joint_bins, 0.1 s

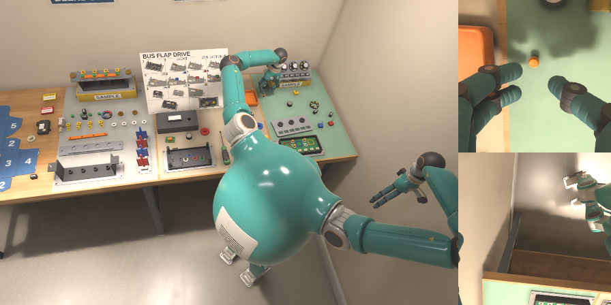R joints 2 132 20 126 -49 75 62, 290 -301 245, 0 0 -100, -93 36 0, 126, tips 0 -75 146, 12 74 147, -12 74 147. L joints 78 76 -78 74 -85 81 -18, 496 468 58, -5 7 -100, 84 -54 -8, 23, tips 0 21 146, 12 -19 147, -12 -19 146. Torso joints 485. Base. Camera -530 -185 1217, 43 35 -83, 72 -68 8

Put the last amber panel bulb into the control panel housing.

131 127 128 129 128 130 129 255 128 128 128 128 128 128 128 128 128 131 129 119 128 131 121 127 46 128 128 128 128 128 128 128 128 128 127 128 128 128
